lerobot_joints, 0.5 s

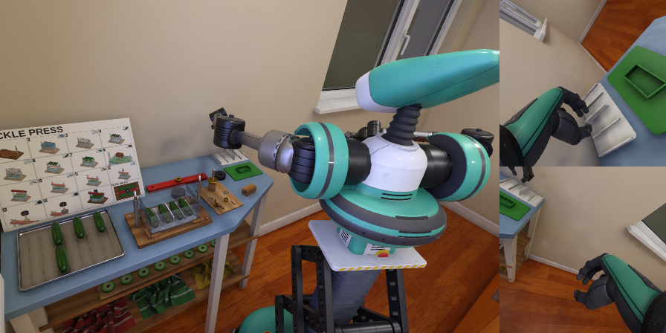R joints 98 61 -101 129 -128 65 -113, 449 -138 153, 0 0 -100, 98 18 0, 18, tips 15 30 125, 24 63 125, 6 63 126, -10 40 66, -21 39 60. L joints 84 42 -94 46 125 -47 -82, 675 325 72, 28 14 -95, -44 90 0, 21, tips 15 -29 124, 24 -65 125, 6 -65 125, -10 -40 66, -21 -39 60. Torso joints 287. Base. Camera -534 513 718, 83 -21 -52, -16 -98 15
{"right_j1.pos": 97.6, "right_j2.pos": 61.1, "right_j3.pos": -100.5, "right_j4.pos": 129.2, "right_j5.pos": -128.0, "right_j6.pos": 65.4, "right_j7.pos": -112.7, "right_grip.pos": 19, "right_thumb_x.pos": 14.8, "right_thumb_y.pos": 30.4, "right_thumb_z.pos": 124.6, "right_index_x.pos": 23.9, "right_index_y.pos": 63.2, "right_index_z.pos": 125.2, "right_middle_x.pos": 6.0, "right_middle_y.pos": 63.0, "right_middle_z.pos": 125.5, "right_ring_x.pos": -9.9, "right_ring_y.pos": 40.2, "right_ring_z.pos": 65.9, "right_little_x.pos": -21.1, "right_little_y.pos": 38.7, "right_little_z.pos": 59.9, "left_j1.pos": 83.8, "left_j2.pos": 41.6, "left_j3.pos": -94.2, "left_j4.pos": 45.8, "left_j5.pos": 124.9, "left_j6.pos": -46.6, "left_j7.pos": -82.2, "left_grip.pos": 22, "left_thumb_x.pos": 15.2, "left_thumb_y.pos": -28.7, "left_thumb_z.pos": 124.1, "left_index_x.pos": 23.7, "left_index_y.pos": -64.8, "left_index_z.pos": 125.0, "left_middle_x.pos": 6.3, "left_middle_y.pos": -65.3, "left_middle_z.pos": 124.9, "left_ring_x.pos": -9.6, "left_ring_y.pos": -40.2, "left_ring_z.pos": 66.3, "left_little_x.pos": -21.4, "left_little_y.pos": -39.1, "left_little_z.pos": 59.5, "t1.pos": 286.8, "forward.pos": 0.0, "left.pos": 0.0, "turn_left.pos": 0.0}

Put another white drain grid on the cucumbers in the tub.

{"right_j1.pos": 97.6, "right_j2.pos": 61.1, "right_j3.pos": -100.5, "right_j4.pos": 129.2, "right_j5.pos": -128.0, "right_j6.pos": 65.4, "right_j7.pos": -112.7, "right_grip.pos": 19, "right_thumb_x.pos": 14.8, "right_thumb_y.pos": 29.8, "right_thumb_z.pos": 124.6, "right_index_x.pos": 24.0, "right_index_y.pos": 63.2, "right_index_z.pos": 125.2, "right_middle_x.pos": 6.0, "right_middle_y.pos": 63.6, "right_middle_z.pos": 125.5, "right_ring_x.pos": -9.9, "right_ring_y.pos": 40.3, "right_ring_z.pos": 65.7, "right_little_x.pos": -20.8, "right_little_y.pos": 38.6, "right_little_z.pos": 60.0, "left_j1.pos": 82.6, "left_j2.pos": 40.1, "left_j3.pos": -93.3, "left_j4.pos": 43.0, "left_j5.pos": 125.5, "left_j6.pos": -46.9, "left_j7.pos": -83.9, "left_grip.pos": 22, "left_thumb_x.pos": 15.3, "left_thumb_y.pos": -28.5, "left_thumb_z.pos": 124.1, "left_index_x.pos": 23.7, "left_index_y.pos": -64.5, "left_index_z.pos": 125.0, "left_middle_x.pos": 6.3, "left_middle_y.pos": -65.7, "left_middle_z.pos": 125.0, "left_ring_x.pos": -9.7, "left_ring_y.pos": -39.8, "left_ring_z.pos": 66.2, "left_little_x.pos": -21.2, "left_little_y.pos": -39.0, "left_little_z.pos": 59.9, "t1.pos": 286.8, "forward.pos": 0.0, "left.pos": 0.1, "turn_left.pos": 0.0}
